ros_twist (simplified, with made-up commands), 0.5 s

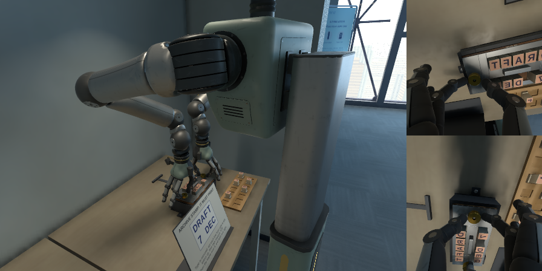R 355 -104 865, 0 0 -100, -92 -40 0, 26, tips 0 -23 145, 23 78 144, 0 21 146, -23 79 145. L 319 62 870, 0 0 -100, -9 -100 0, 25, tips 0 22 145, 23 -84 142, 0 -20 146, -23 -85 142. Base. Camera -237 598 1423, 59 -71 -37, -77 -63 -3

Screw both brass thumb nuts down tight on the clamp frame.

right_twist: {linear: {x: 0.001, y: 0.002, z: 0.012}, angular: {x: 0.01, y: 0.00, z: 1.94}}
right_gripper: {position: 0.028}
right_thumb: {thumb_x: 0.000, thumb_y: 0.000, thumb_z: 0.000}
right_index: {index_x: 0.000, index_y: 0.035, index_z: -0.021}
right_middle: {middle_x: 0.000, middle_y: 0.000, middle_z: 0.000}
right_ring: {ring_x: 0.000, ring_y: 0.038, ring_z: -0.024}
left_twist: {linear: {x: 0.002, y: -0.002, z: -0.003}, angular: {x: 0.00, y: -0.01, z: 2.06}}
left_gripper: {position: 0.029}
left_thumb: {thumb_x: 0.000, thumb_y: 0.000, thumb_z: 0.000}
left_index: {index_x: 0.000, index_y: -0.028, index_z: -0.020}
left_middle: {middle_x: 0.000, middle_y: -0.002, middle_z: 0.000}
left_ring: {ring_x: 0.000, ring_y: -0.028, ring_z: -0.022}
cmd_vel: {linear: {x: 0.000, y: 0.000}, angular: {z: 0.000}}
